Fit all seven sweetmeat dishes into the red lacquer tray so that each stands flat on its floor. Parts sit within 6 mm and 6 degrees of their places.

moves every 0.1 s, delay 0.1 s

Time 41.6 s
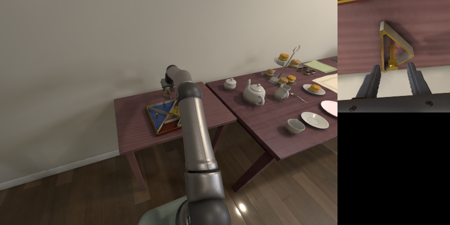C545 R496656468485588545405500468042e519582355

R500506500500500500460
R500503500500500500460
R500502500500500500460
R500501500500500500485
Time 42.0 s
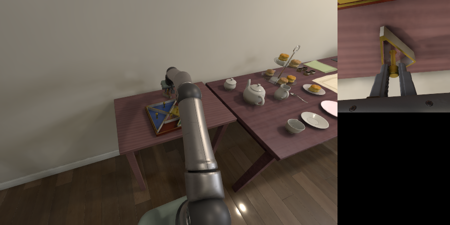C545 R496659468485588545405500468015e519583355

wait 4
R500494500
R501485500
R501470499
R502461496
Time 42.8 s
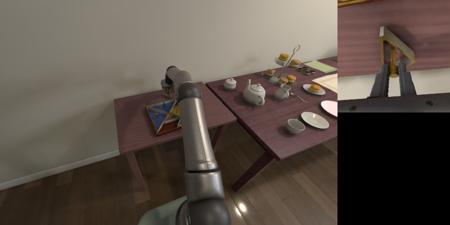C545 R497656468485588545405500468014e519582355

R508462485500498500500
R516470473500495500500
R521481464500494500500
R522492460499494500500
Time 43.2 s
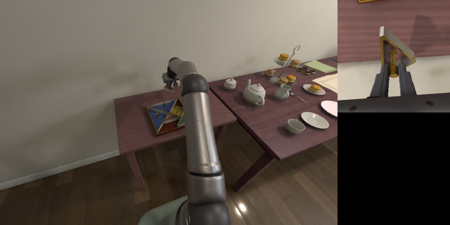C545 R499642463485588545406501466014e523568348

R522498458499494500500
R523500459500493500500e529471473
R521502463500494500500
R518504469499495500500
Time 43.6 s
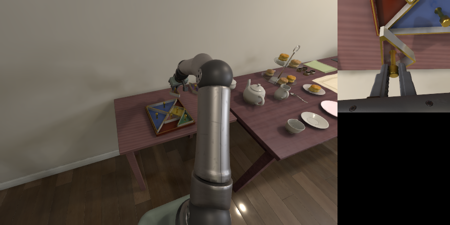C545 R511638443480588543410501456014e534551335

R511505478499496500500
R507505488
R503503496
R500501499
